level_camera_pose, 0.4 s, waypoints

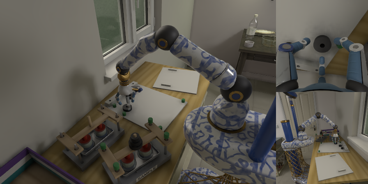R -100 694 861, 1 100 0, -72 1 -70, 72, tips 0 -44 147, 38 22 147, -38 22 146. Base. Camera 744, -3 58 82, 100 5 0
R475673465501600500428501430072t500500500i500500500m500500500 B500500500

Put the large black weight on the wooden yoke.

R474679465501600500428501430057t500509500i493496500m507497500
